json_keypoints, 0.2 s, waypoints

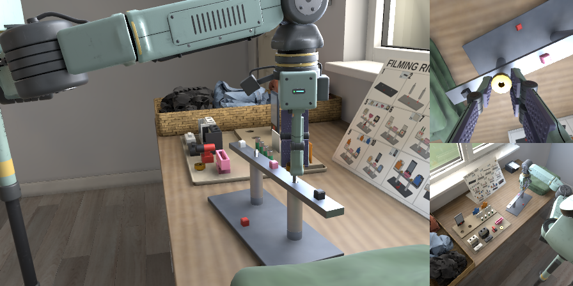R 703 -346 153, 1 0 -100, 30 95 0, 27. Base. Camera 464 -927 376, 17 94 -29, 98 -19 -5
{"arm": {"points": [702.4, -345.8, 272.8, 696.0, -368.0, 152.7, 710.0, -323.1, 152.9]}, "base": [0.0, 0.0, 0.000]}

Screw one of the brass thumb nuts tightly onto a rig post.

{"arm": {"points": [703.1, -345.2, 268.8, 698.2, -362.9, 148.7, 709.3, -326.8, 148.9]}, "base": [-0.2, 0.1, 0.000]}
